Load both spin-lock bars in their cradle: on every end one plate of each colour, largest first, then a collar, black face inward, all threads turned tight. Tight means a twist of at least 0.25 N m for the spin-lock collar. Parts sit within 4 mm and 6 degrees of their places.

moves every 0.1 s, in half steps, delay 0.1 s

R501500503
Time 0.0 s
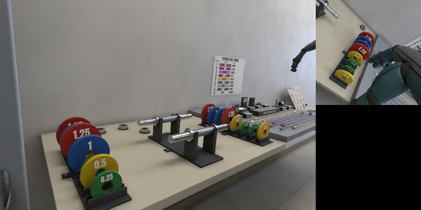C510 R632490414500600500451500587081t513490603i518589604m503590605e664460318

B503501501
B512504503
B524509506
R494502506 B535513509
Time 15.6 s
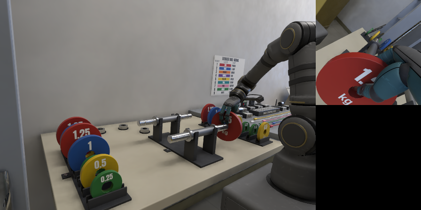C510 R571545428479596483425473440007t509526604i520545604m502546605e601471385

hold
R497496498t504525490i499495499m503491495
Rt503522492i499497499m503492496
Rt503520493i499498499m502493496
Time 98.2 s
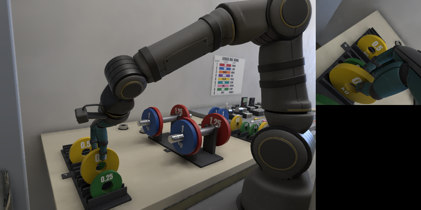C510 R471546354501600500437501578006t513529604i521548606m504548605e565470341

R584468585502448501500
R580478577502442501500
R567486561500438500500
R554494544500434500500
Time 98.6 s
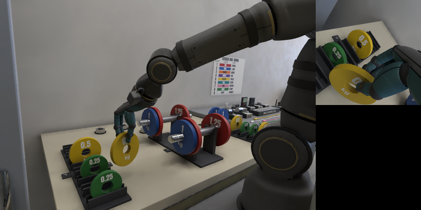C510 R485541367500600500416500554006t513529604i521548606m504548605e581471333

R547496537500432500500
R545498533500430500500
R544498532500428500500
R545500530501428498500e517504552
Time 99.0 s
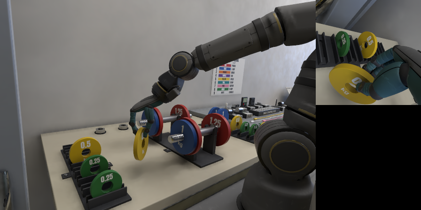C510 R494541373500600500401500514006t513529604i521548606m504548605e588472341

R545500530501428498500
R547498531500430500500
R547498531500430500500
R543498529500434500500
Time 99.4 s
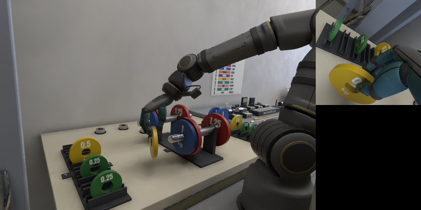C510 R501542377500600500403500475006t513529604i521548606m504548605e589472348

R537498524501442498500
R524498518501462498500
hold
hold
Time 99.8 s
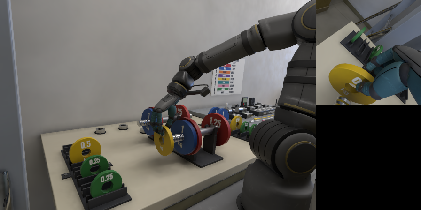C510 R508542382500600500419500441006t513529604i521548606m504548605e583471351

Rt501521491i497488495m501491496
hold
hold
hold
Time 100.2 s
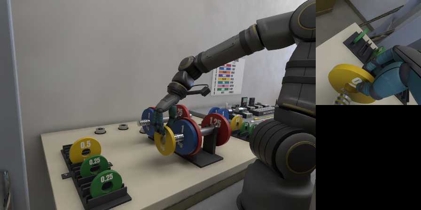C510 R508542382500600500419500441006t512529604i521547606m506548605e583471351

R500498500
hold
hold
hold
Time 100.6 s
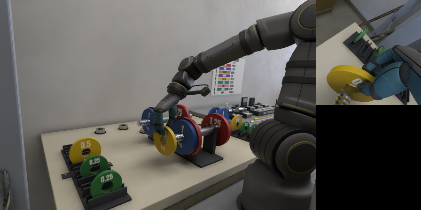C510 R508542382500600500419500441006t512529604i521547606m507549606e583471351

R503496502499506502500
R505496504496514505500t503521491
R505496506496520505500
R507496507496520505500
R509496509
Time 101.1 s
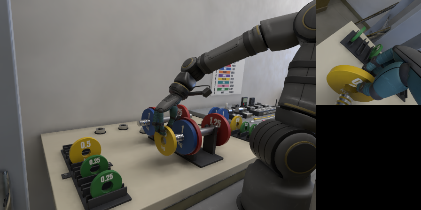C510 R508542382498600499415497448006t512529604i521547606m507549606e587472350

R511498508
R513498509t504521491m498490495
R513498512
R513496512
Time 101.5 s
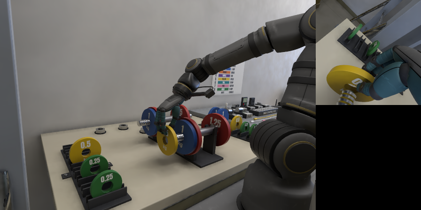C510 R510542383497600498413496451006t512529604i521547606m507549606e588472350

R515496513
R519496514
R523496516
R518496513
